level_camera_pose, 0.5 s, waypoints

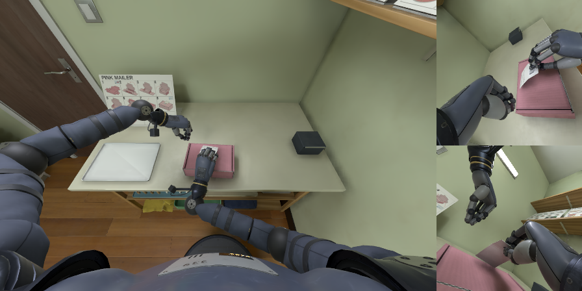R -49 530 375, 23 36 90, 9 -93 35, 0, tips 15 42 124, 21 53 125, 4 53 125, -12 49 120, -28 50 109. L -151 513 447, 8 100 4, -92 9 -38, 0, tips 15 -41 123, 21 -51 126, 4 -49 125, -13 -51 122, -28 -53 109. Base. Head 0 52. Camera 1449, 0 79 62, 100 0 0
R488632344523536590509407535000t500500500i500500500m500500500r500500500l500500500 L462628362508600504408509462000t500500500i500500500m500500500r500500500l500500500 B500500500 E500500

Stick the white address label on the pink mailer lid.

R487640341520555581514417554000t501510496i499494498m500496498 Lt501498499i500502499
